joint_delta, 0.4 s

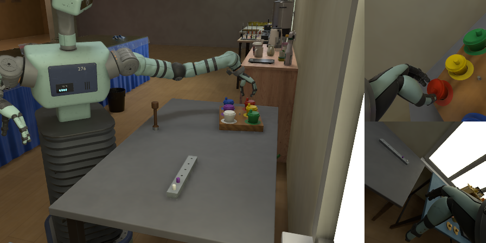R joints 56 72 -22 116 107 -91 43, 511 -236 215, 0 0 -100, 82 57 0, 81, tips 13 -10 103, 18 89 104, 3 90 105. L joints -17 67 66 53 85 -83 7, 185 854 117, 0 0 -100, -66 -75 0, 29, tips 13 -18 104, 21 -60 105, 5 -60 105. Torso joints 187. Base. Camera 1475 -204 575, -83 43 -35, 46 89 0

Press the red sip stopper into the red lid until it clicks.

R500500500500500500500500t500500500i500500500m500500500 L523519486458495512478501t500500500i500499500m500499500 B500500500
